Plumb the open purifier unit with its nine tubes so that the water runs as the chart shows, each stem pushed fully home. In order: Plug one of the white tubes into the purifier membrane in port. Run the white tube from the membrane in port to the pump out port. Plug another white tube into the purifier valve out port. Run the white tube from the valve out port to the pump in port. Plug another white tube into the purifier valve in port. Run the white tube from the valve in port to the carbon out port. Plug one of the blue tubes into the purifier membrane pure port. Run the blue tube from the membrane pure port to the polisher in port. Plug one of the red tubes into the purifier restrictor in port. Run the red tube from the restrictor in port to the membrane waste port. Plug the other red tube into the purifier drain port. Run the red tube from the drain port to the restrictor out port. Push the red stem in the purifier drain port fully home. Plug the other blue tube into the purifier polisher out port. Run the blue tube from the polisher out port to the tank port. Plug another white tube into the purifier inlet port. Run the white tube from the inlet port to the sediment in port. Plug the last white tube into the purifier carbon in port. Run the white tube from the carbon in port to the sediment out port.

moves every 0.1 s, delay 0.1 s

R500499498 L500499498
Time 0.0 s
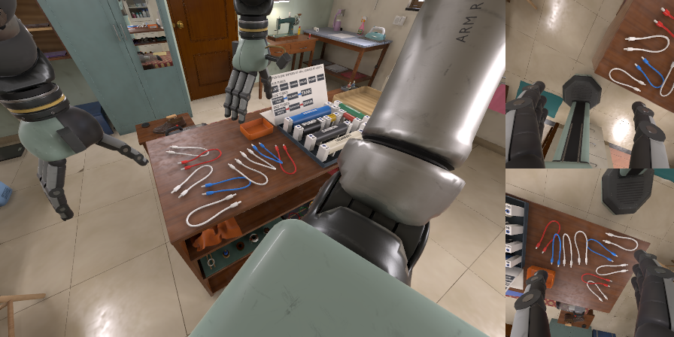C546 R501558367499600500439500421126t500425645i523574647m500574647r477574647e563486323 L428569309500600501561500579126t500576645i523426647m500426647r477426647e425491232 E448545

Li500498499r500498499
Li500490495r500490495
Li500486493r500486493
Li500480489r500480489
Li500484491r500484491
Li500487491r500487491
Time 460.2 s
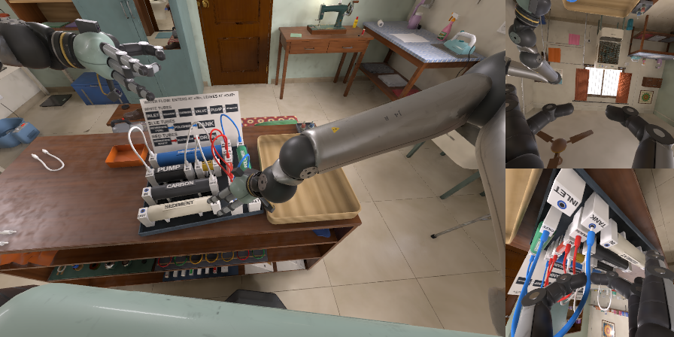C551 R486621331452574548442515420002t500488630i523587641m500508631r477578645e587533309 L453541356597517515485501599043t500531629i523398629m500471630r477398629e361547267 E506550

R499503500
R500503501
R500502500
R500502499
R500503498
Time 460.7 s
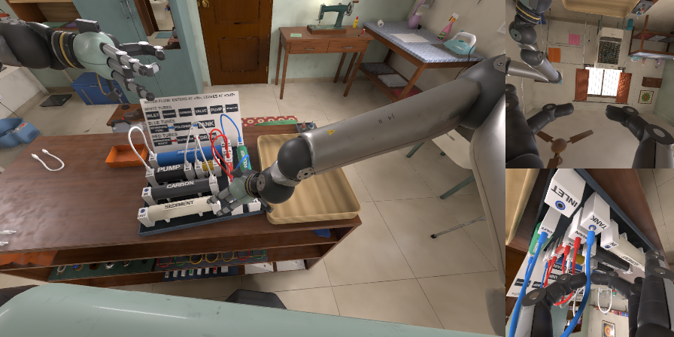C551 R485623332452573548442515420002t500488630i523587641m500508631r477578645e587535310 L453541356597517515485501599043t500531629i523398629m500471630r477398629e361547267 E506550

R501504498
R502505498
R502505498
R502506498
R502506498
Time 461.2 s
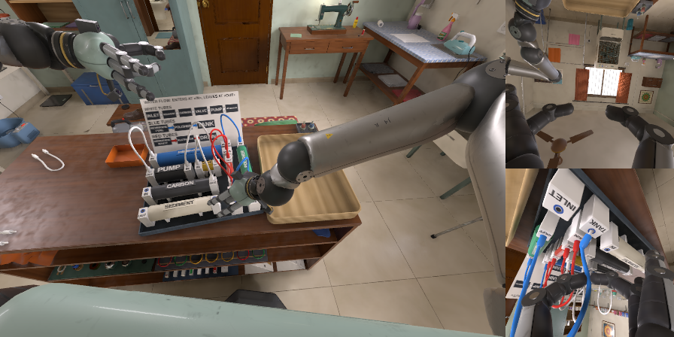C551 R486625332452573548442515420002t500488629i523587641m500507630r477578645e587537310 L453541356597517515485500599043t500531629i523398629m500471630r477398629e361547267 E506550

hold
hold
hold
hold
R499498498
R498495497
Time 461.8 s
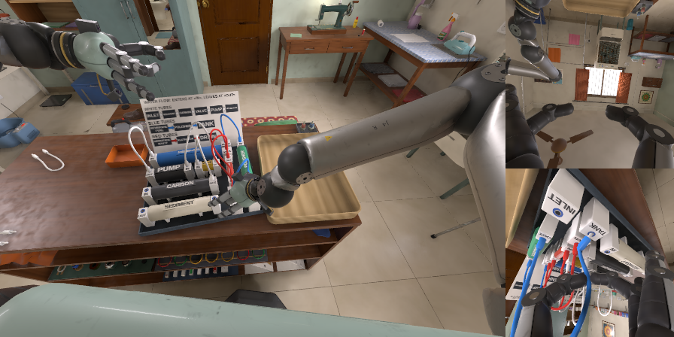C551 R485626331452573548442515420002t500488629i523587641m500507630r477578645e586537310 L453541356597517514485501599043t500531629i523398629m500471630r477398629e361547267 E506550

R498493497
R499496497
R499498498
R500498498
hold
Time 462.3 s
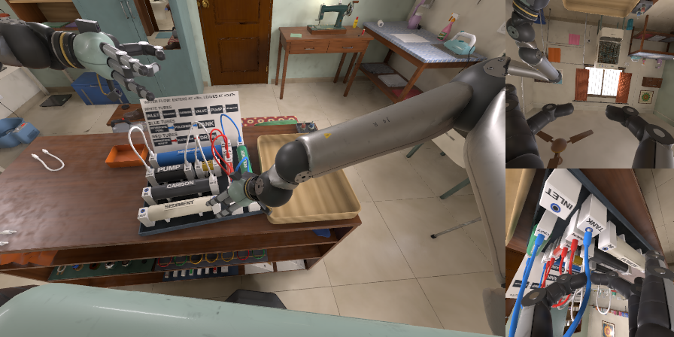C551 R484624331452574548442515420002t500488629i523587641m500508630r477578645e585536310 L453541356597517515485501599043t500531629i523398629m500471630r477398629e361547267 E506550

hold
hold
R500500499
R499502499
R499502499
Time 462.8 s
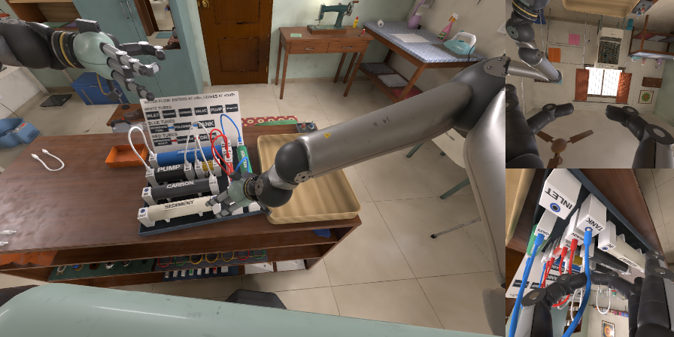C551 R484624331452573548442515420002t500488629i523587641m500508630r477578645e585536310 L453541356597517515485500599043t500531629i523398629m500471630r477398629e361547267 E506550

R499502499
hold
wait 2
R501501499t500509494i500502499m500486491r500502499
Rt500503497i500507495m500494496r500512494
Rt500497499i500511492m500505499r500519488
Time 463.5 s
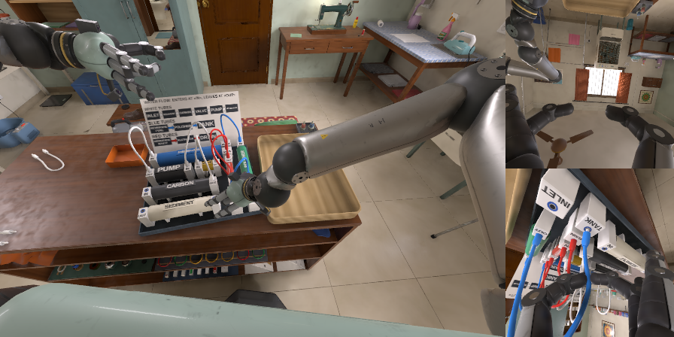C551 R483624331452573548442515420002t500488629i523589640m500508630r477581644e584537311 L453541356597517515485500599043t500531629i523398629m500471630r477398629e361547267 E506550

Rt500495500m500508501r500516490
Rt500494500m500510501r500512491
Rt500495501i500504496m500507501r500510492
Rt500496501i500504496m500503501
hold
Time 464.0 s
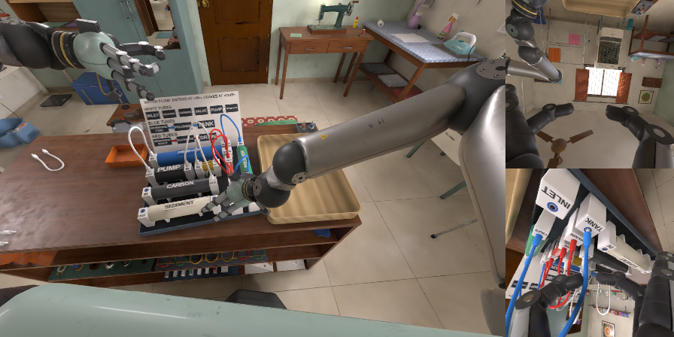C551 R484625331452574548442515420018t500482629i523597634m500517631r477601630e584537311 L453541356597517514485501599043t500531629i523398629m500471630r477398629e361547267 E506550

R501503499498501501500m500499500
R502508500496503502500
R502511502494505503500e502510501
R502512502493505503500t500501500e501509501
R502512502493505503500t500502500
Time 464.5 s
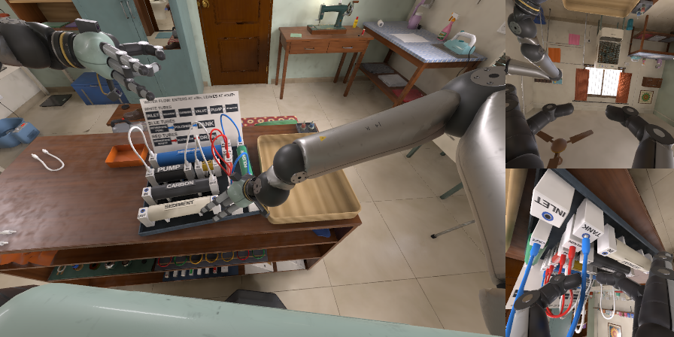C551 R484629332452576545437506422018t500480629i523596634m500516631r477603629e585540311 L453541356597517515485501599043t500531629i523398629m500471630r477398629e361547267 E506550

R502512502493505503500
R502512502493505503500t500502500
R502512501493505503500t500502500
R502509501495504503500
hold
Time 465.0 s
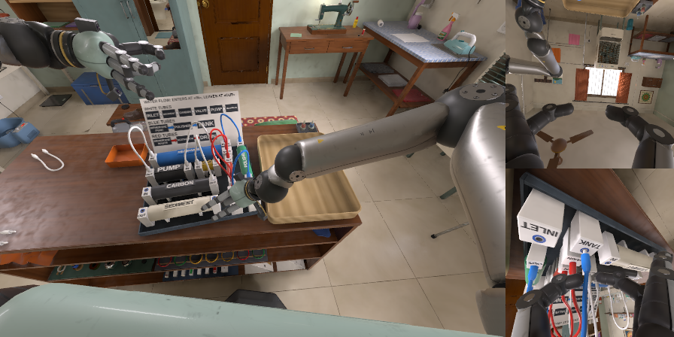C551 R485636333452578539430493429016t500483629i523596634m500516631r477603629e588546311 L453541356597517515485501599043t500531629i523398629m500471630r477398629e361547267 E506550

R501500500500501500500
hold
R501499499500500500500
hold
R501498499t500503500i500506495m500496500
